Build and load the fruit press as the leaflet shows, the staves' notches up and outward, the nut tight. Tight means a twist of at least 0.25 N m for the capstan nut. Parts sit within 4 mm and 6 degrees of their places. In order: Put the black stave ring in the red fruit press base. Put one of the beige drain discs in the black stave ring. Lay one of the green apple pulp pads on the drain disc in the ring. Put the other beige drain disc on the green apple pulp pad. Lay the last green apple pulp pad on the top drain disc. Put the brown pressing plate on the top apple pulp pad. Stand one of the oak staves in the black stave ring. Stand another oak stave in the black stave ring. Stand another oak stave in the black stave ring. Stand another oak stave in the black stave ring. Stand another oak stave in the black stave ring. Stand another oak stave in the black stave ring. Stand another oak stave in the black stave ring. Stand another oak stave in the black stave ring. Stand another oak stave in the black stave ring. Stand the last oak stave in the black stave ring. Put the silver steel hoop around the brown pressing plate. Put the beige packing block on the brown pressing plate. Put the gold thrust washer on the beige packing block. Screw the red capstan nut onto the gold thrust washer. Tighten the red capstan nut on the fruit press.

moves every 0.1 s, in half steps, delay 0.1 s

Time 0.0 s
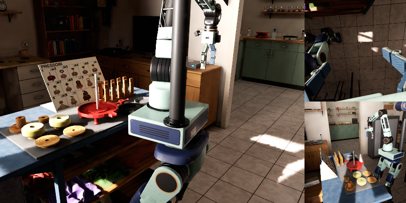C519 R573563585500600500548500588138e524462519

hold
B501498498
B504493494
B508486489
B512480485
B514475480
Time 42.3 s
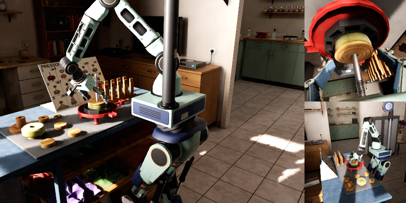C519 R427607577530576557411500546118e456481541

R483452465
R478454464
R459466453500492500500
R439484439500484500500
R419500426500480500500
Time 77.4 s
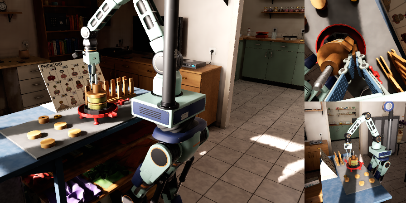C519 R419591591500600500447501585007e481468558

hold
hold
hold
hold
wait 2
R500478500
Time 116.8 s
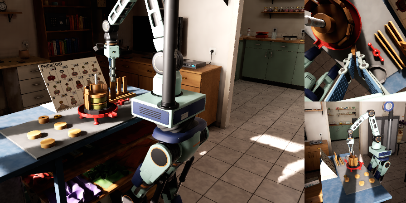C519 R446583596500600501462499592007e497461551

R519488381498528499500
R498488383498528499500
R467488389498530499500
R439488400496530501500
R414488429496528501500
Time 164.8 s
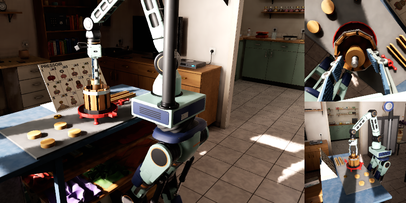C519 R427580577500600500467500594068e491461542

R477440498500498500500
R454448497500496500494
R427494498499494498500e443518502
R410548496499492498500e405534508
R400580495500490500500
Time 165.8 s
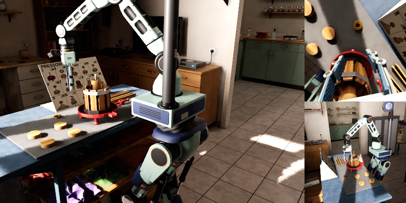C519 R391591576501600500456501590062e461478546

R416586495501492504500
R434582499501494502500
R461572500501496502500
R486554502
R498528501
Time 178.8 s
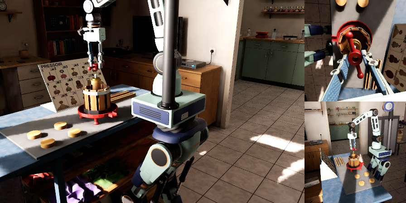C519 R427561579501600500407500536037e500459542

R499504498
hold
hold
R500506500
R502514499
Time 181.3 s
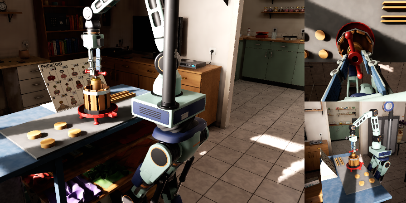C519 R427568577500600499549501587037e496460541

R497500503502540501500
R497500503502522499500
hold
hold
R497500503502500499517
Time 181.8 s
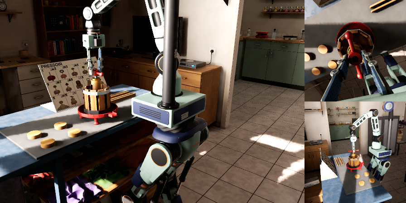C519 R427568577500600499575500566037e496460540

hold
hold
hold
hold
hold
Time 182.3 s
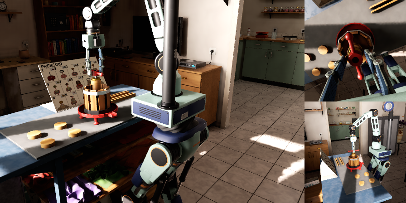C519 R426568578500600500575500566055e496460540

R500478500
R504458501500500500460
R525464502500500500460
R545484505500500500460
R549494506500500500460
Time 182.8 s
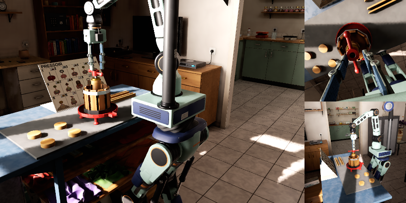C519 R430562578500600500575500566038e500459540

R543498505500500500468
R524502504
R506504500
R499516498
R499530498
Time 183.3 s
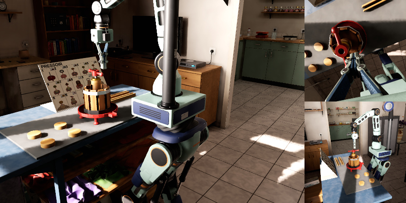C519 R437562579500600500575500566000e508457539

R500532494
R498526486
R494516469
R485506456
R461500454
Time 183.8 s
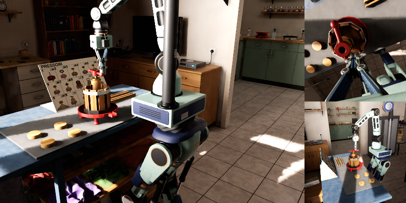C519 R436569574500600500575500566000e506458539

R439500458
R425502482
R427502513
R439500545
R459500564
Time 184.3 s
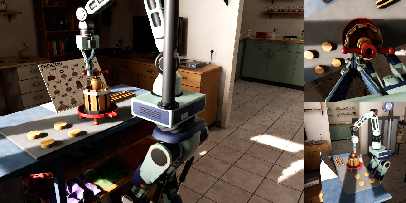C519 R420569570501600500575499566000e494460539

R492502574
R523502573
R552500557
R571500533
R574500499
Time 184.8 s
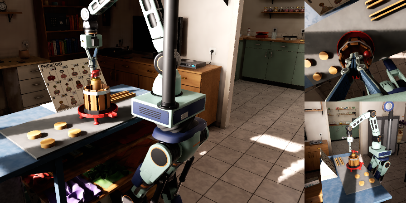C519 R424569587500600500575500566000e489462544

R569500470
R548502444
R527502427
R491500424
R462500433
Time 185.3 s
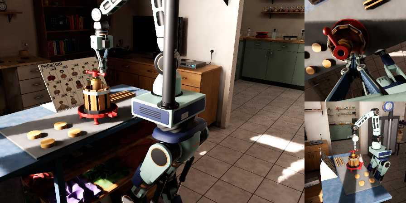C519 R437570575499600501575500566000e505458539

R437502456
R424502485
R426502519
R442502546
R464500567e454516514
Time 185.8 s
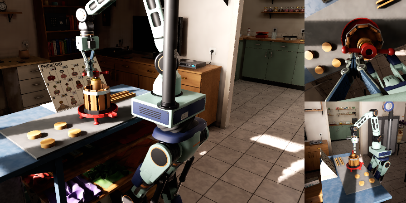C519 R420570571501600500575499566000e494460540

R495502576
R528500569
R553500554
R570500529
R574502497
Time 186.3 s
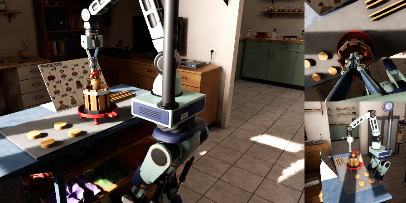C519 R424570587500600500575500566000e489462544

R568502466
R549500442
R520500427
R489500424
R457502439
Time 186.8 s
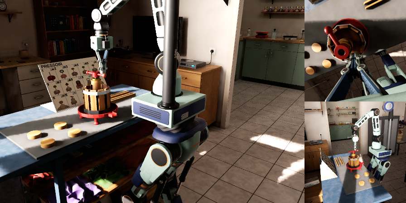C519 R436570575499600501575500566000e505458539

R438502458
R425502489
R429502521
R442502548
R464500569
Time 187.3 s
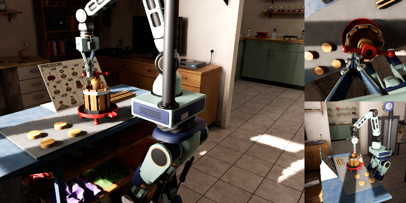C519 R419571571501600500575499566000e493461540

R499500575
R530500569
R554500550
R571502527
R575502493
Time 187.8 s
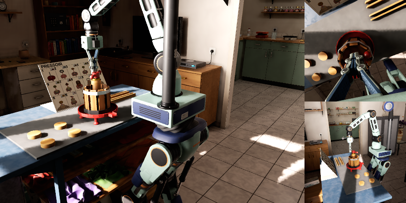C519 R425571587500600500575500566000e489462545

R565500464
R545500441
R518500427
R483502426
R455502437
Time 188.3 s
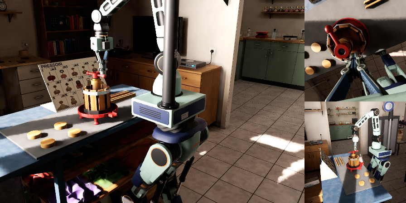C519 R436571574499600501575500566000e504458539

R434502461
R425502489
R430502524
R443500550
R471500570
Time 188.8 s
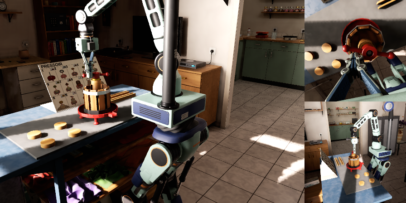C519 R419572571501600500575499566000e492461541

R499502575
R513500557
R514496529
R506476509
R501456496500500500540
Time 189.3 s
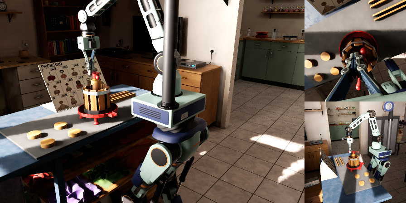C519 R419571585500600500575500566000e487463545

R514458482500502500540
R531474469500506500540
R539484467500506500540
R535492474500506500534
R519498487
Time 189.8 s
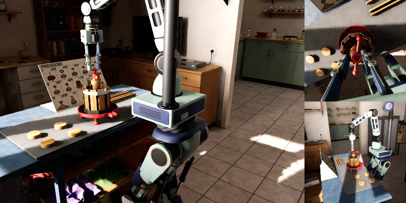C519 R425563579499600500577500564043e496460542

R507500494
R499500498499500498500
hold
R500502500
R502518499500496500500
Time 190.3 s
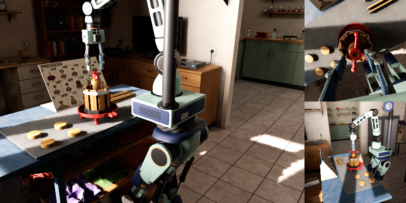C519 R427563578500600500578500563056e499459541

R501536498500494500500
R501542498500496500500
R501540498
R500522500
hold
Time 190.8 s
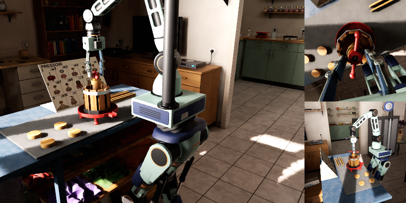C519 R427572577500600500576500565056e496460542

hold
R500500500500500500462
hold
hold
hold
hold
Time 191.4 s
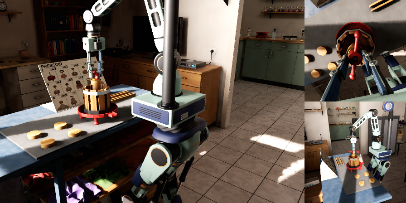C519 R427572577500600500576500565035e496460542

hold
hold
hold
R500500500500518500500
R500500500500540500500
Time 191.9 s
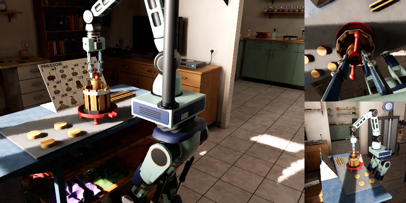C519 R427572577500600500576500565035e496460542

R500500500500564500500
R500500500500580500500
R500500500500580500500
R500500500500568500500
R500500500500556500500
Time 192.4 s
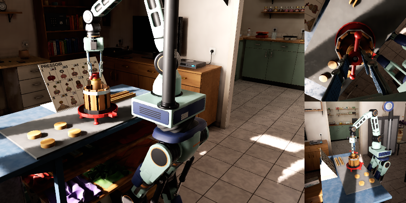C519 R427572577500600500599500511035e495460541

R500500500500548500500
R500498500500540500500
R500498500500534500500
R500498500501522502500
hold
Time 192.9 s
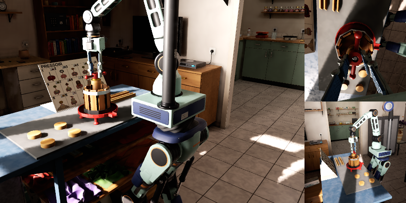C519 R427572577501600500595500470035e495460541

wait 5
R500496500500504500500
hold
hold
R500496500500504500521
hold
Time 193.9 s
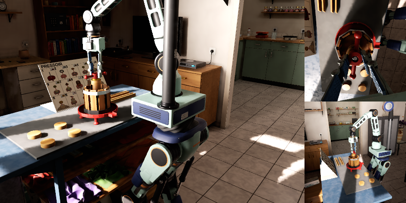C519 R427572577500600500594500467035e495460541

hold
hold
hold
hold
R500498500
R500476500
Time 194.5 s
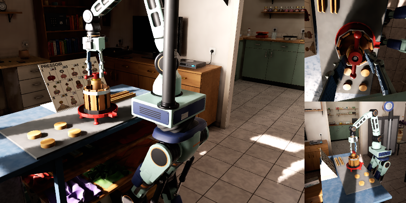C519 R427571577500600500594500465056e495460541

R503452497
R519434485
R536428470
R552432455
R559444450
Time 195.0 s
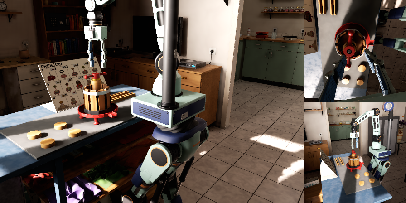C519 R432556573500600501594500465056e506458538

R552458455
R537472468
R516486483
hold
hold
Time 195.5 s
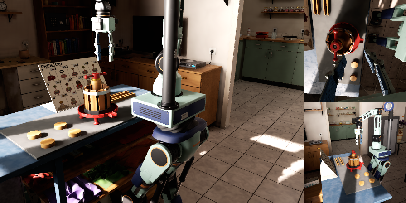C519 R442548564500600501594500465056e523457535

R500502500
hold
hold
hold
hold
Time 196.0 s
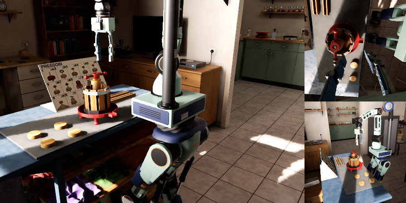C519 R442548564500600500594500465056e522457535

hold
hold
hold
hold
hold
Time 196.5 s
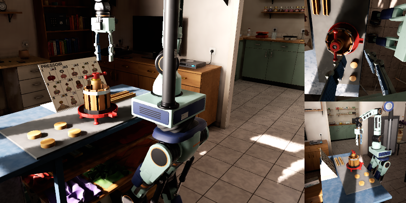C519 R442548564500600500594500465056e522457535

done
